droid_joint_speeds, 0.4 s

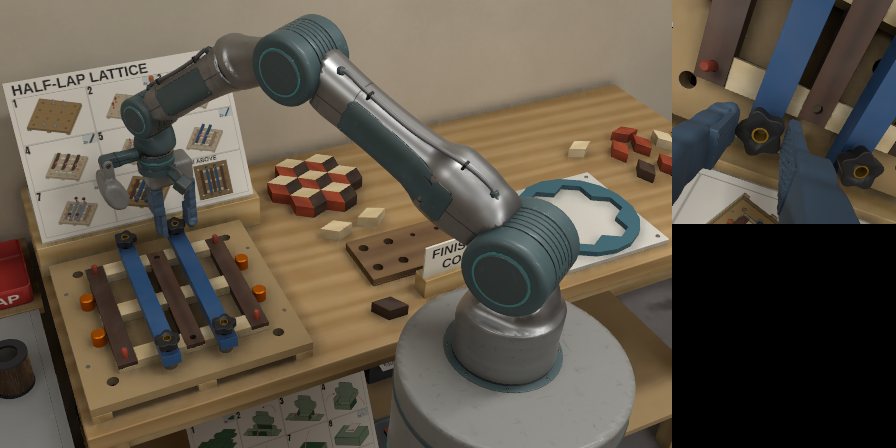R joints -31 58 68 0 54 24, 624 355 98, -1 0 -100, -12 99 0, 40. Torso joints 298. Base. Camera -655 604 1077, 72 -34 -60, -41 -91 2

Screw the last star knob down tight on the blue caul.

[0.01, 0.03, -0.07, 0.00, 0.04, 0.82, 0.65, 0.000, 0.000, 0.000, 0.000]
